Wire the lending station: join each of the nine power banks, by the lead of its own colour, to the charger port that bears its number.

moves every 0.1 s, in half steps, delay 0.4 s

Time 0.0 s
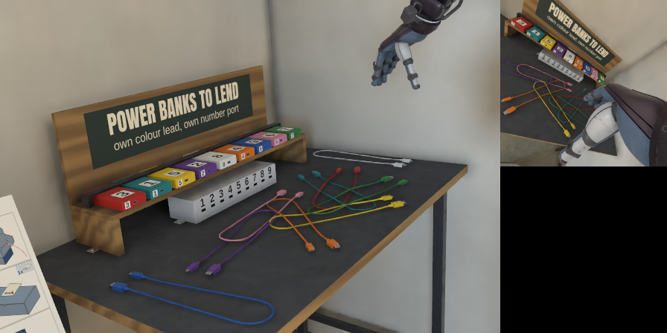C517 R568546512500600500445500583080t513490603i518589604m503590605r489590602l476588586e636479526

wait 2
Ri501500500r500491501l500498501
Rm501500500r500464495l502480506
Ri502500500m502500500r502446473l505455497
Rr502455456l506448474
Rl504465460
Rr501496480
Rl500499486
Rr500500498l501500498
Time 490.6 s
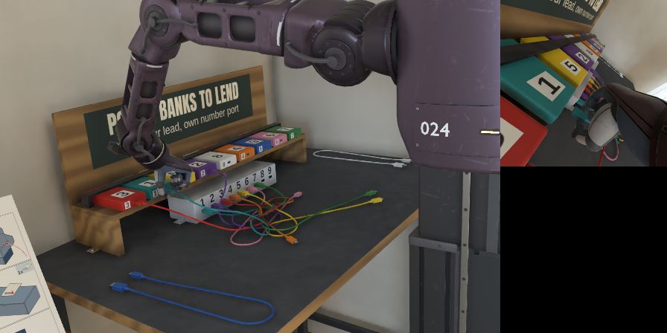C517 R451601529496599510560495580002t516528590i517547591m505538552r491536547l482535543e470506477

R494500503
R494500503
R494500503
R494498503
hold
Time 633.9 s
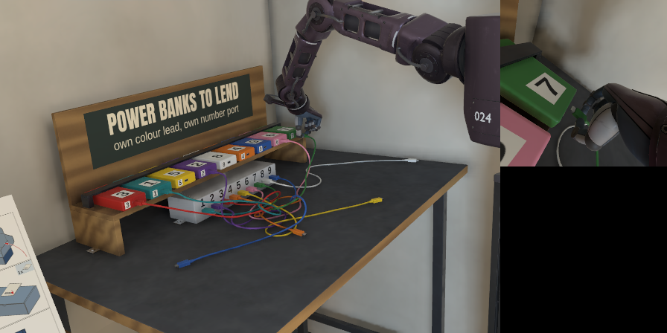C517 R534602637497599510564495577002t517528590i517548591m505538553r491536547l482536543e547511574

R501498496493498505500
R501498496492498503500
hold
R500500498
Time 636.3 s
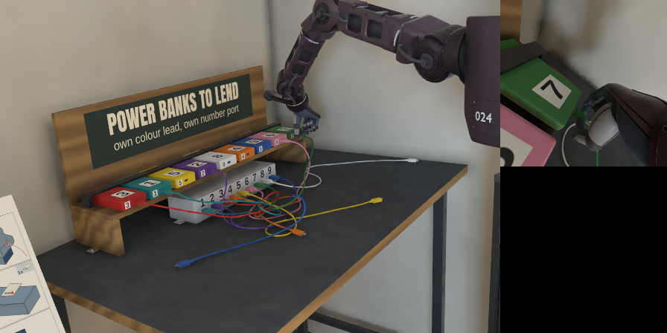C517 R532602638491600501564505577002t516528590i517548591m505538553r491536547l482536543e551512577

R494498501515500508500i503484490
R497496505
R494494503i504483489
R492494499
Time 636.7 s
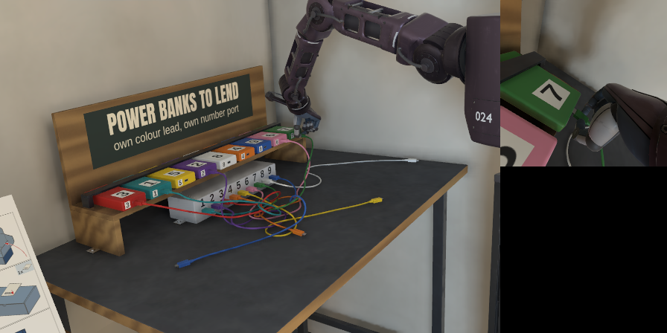C517 R531601638484597518564496577001t516529590i515548591m505538553r491536547l482536543e544511571

hold
R496496501
hold
hold
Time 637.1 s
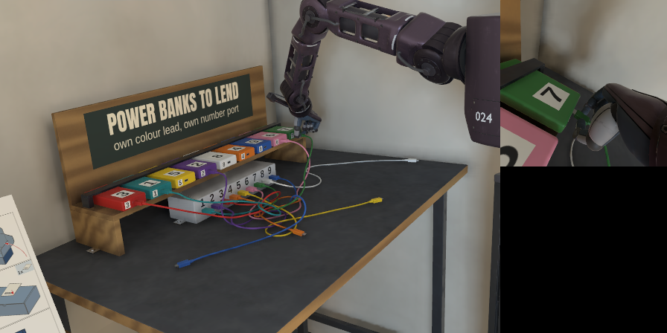C517 R531601639482596522564494577001t515529591i515548592m505538553r491536547l482536543e543511569

R494496503493500507500t504520487i505482486
R494496503486500512500t504521486i505481485
R492496503484498515500t504522486
R490496503486498512500
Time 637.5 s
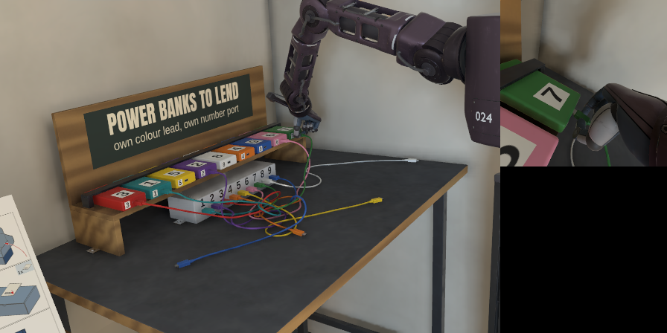C517 R531601639482596522564494577001t515529591i515548592m505538553r491536547l482536543e543511569

R493494505497500505500
R493494507507500495500i505480484
R491494505518500485500t505522485
R488494502526500482500
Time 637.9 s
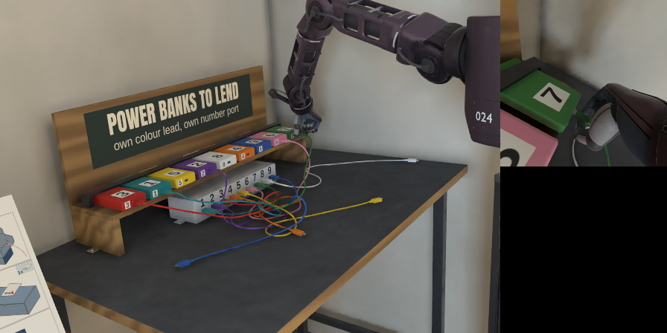C517 R531601639475596513564507577001t515529591i515548592m505538553r491536547l482536543e549509574

R488496500524498484500
R490496502519498489500
R492494503502500500500
R494494503487500510500
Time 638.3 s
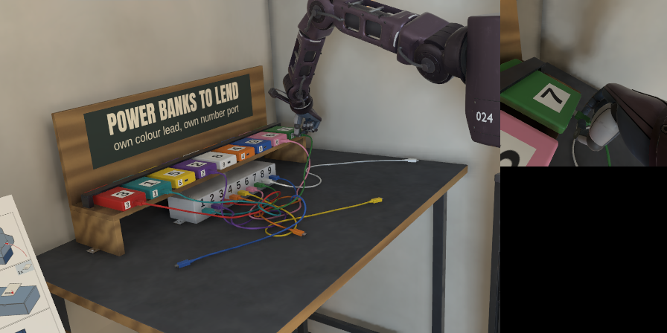C517 R531601639481596519564498577001t514529590i515548592m505538553r491536547l482536543e543511570

R494496503488498512500
hold
hold
R492494501500500500500
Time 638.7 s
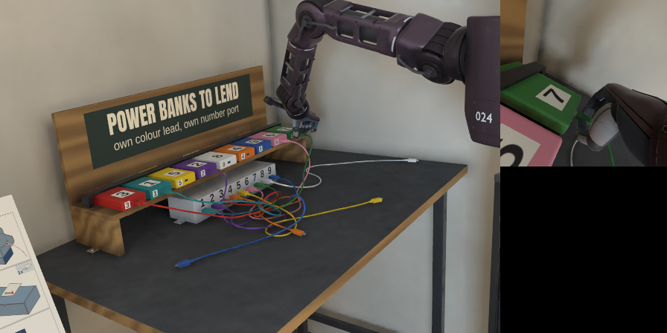C517 R530601639485596526564489576001t513529590i515548592m505538553r491536547l482536543e542512569

hold
hold
hold
hold
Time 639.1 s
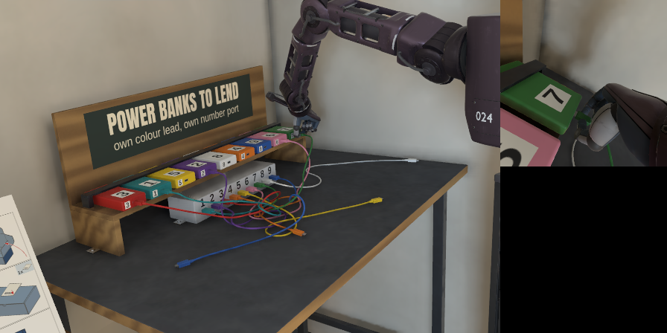C517 R530601639482596522564494577001t513529590i515548592m505538553r491536547l482536543e543511570

R492496501
hold
hold
R492494501493500507500
R490494502486500512500t507522485i506479482
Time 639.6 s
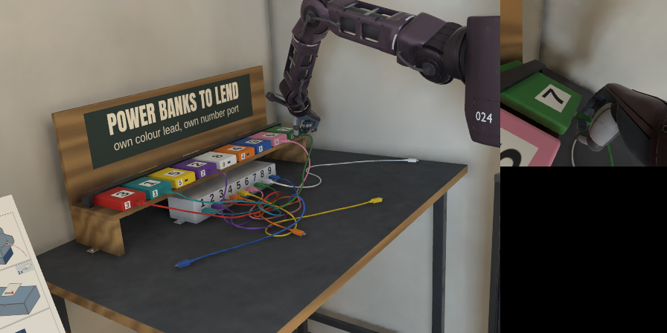C517 R531601639482596522564494577001t513529590i515548592m505538553r491536547l482536543e543511570

R488494502484500515500t507523485
R486494500486498512500t507523484
R486494504497498505500
R487494506508498497500
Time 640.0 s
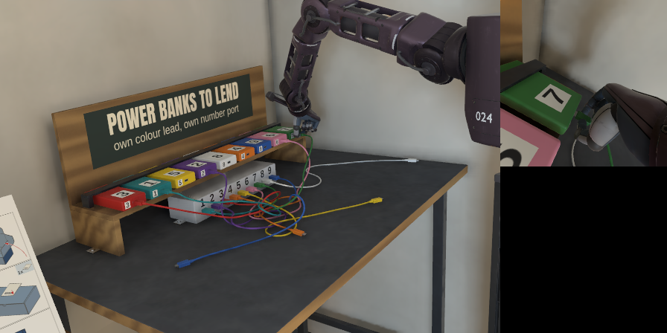C517 R530601639480596519564499577001t513529590i515548592m505538553r491536547l482536543e546510572

R484492502519500489500
R482494501524500484500
R484494500524498484500
R486494502517498489500
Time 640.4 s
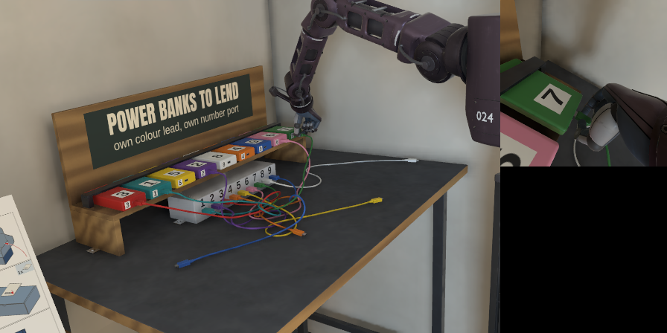C517 R530601639475596513564506577001t513529591i515548592m505538553r491536547l482536543e548510573

R488494502500498500500
R490496502487500510500
R490496502488500512500
hold
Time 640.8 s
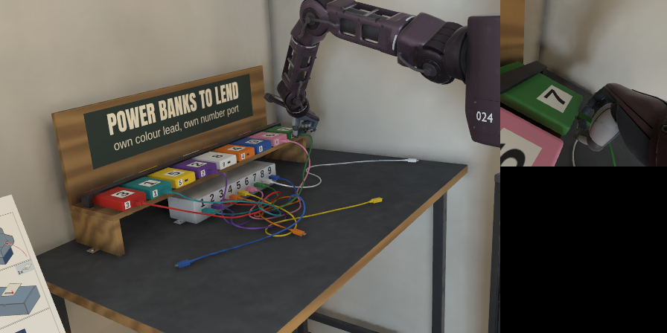C517 R530601640486595527563487576001t513530590i515548592m505538553r491536547l482536543e541513568

hold
R492494501t507521487i505480484
R496496503t507518490i504482487
R498496502t507516491i504484488
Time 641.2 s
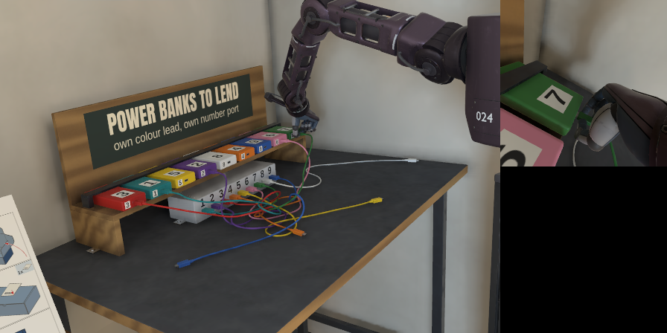C517 R530601640482596522564495576001t513530590i515548592m505538553r491536547l482536543e543512570

R500496502t507514493i504486490
Ri503487491
Rt506513494i503488492
Rt506513494
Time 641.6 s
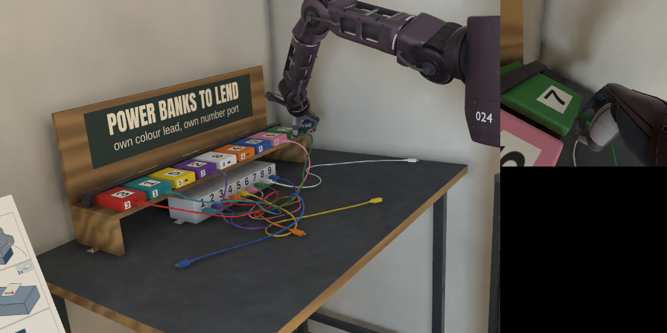C517 R530601640482596522564495577001t513530590i515548592m505538553r491536547l482536543e543512570

Rt506512494
Rt504509496i502491495
R496498501t501503499i500497499
Rt500499500i500501500
Rt500497500i499503500
Rt500496500i499505500
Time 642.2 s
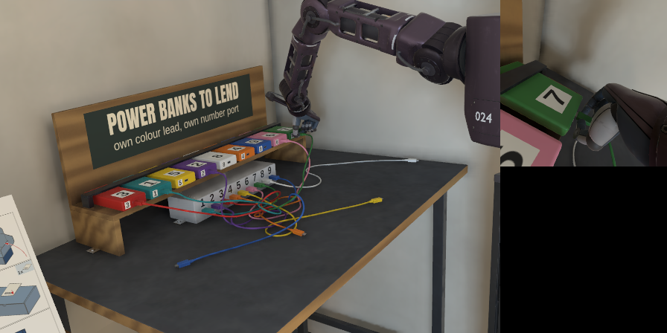C517 R530601640481596522564495577001t515528591i515547592m505538553r491536547l482536543e543511570

hold
hold
hold
hold
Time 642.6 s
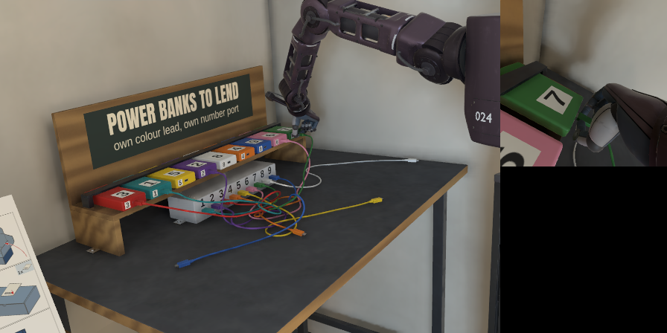C517 R530601640481596522564495577005t514526591i515549592m505538553r491536547l482536543e543511570

hold
R501500496
R503500495
R503498495
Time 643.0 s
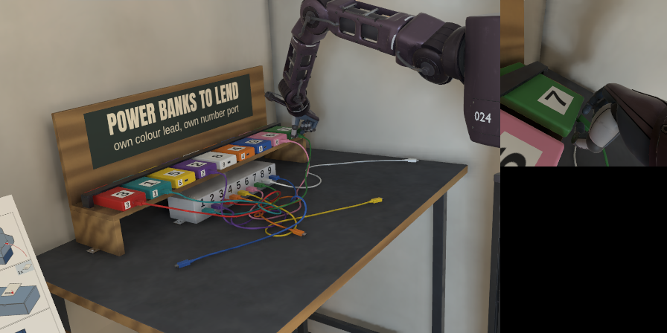C517 R530601640481596522564495577010t514523591i515553592m505538553r491536547l482536543e543511570

R505498495
R507498493
R512498488
R516500485t500500499
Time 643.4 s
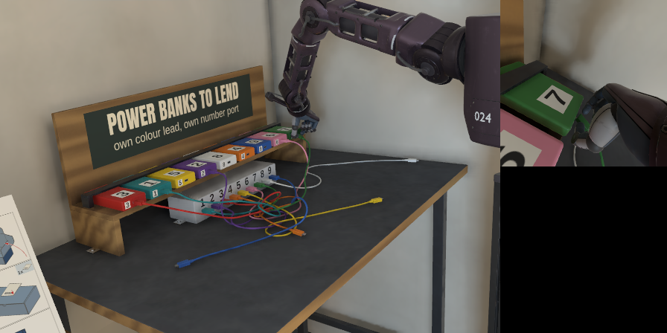C517 R530601640481596522564495577010t514523591i515553592m505538553r491536547l482536543e543511570

R516498485
R514498486
Rt500502500i500501499m500499502r500500501l500499501
R503500495m500500505r500497503l501498503
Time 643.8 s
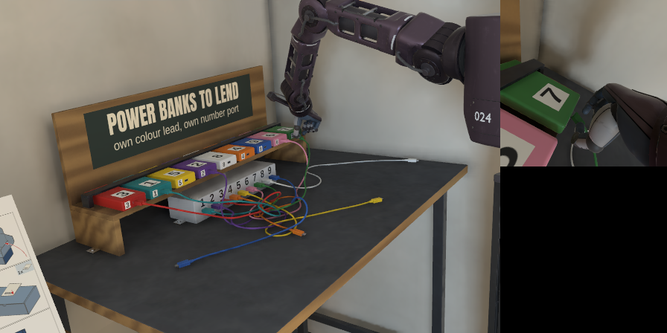C517 R532601638481596522564495577010t514523591i515553592m505538553r491536547l482536543e542510568

Rm500500505r500498505l501498505
Ri500501500m500500505r500499503l500499503
R501498496t500498500i500502500m500500504r500500502
R499498496500504502500m500499504r500501503l500500501
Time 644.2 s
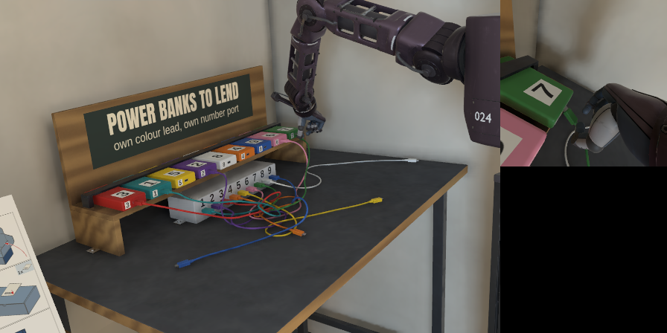C517 R534601637481596522564495577008t514524590i515554591m505537554r491535548l482535544e541509567

R497500494499508504500m500499503
R497502494497512507500r500501503l500500501
R497502494497514507500r500500502l500500501
R497506494499512506500l500500501
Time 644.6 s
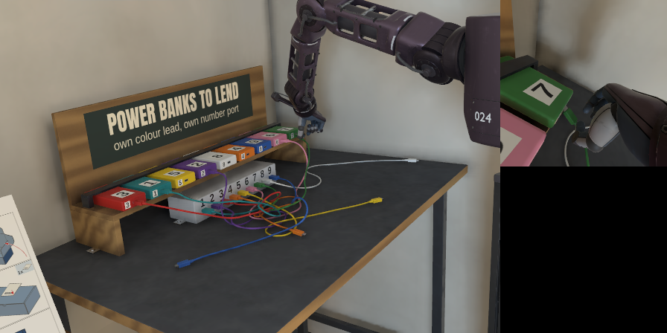C517 R534601637481596522565495576010t514524590i515555591m505537560r491534552l482533547e541509567

R497508496l501500501
R500510498l501500501
R500512498500500500500
R500512498l500500501
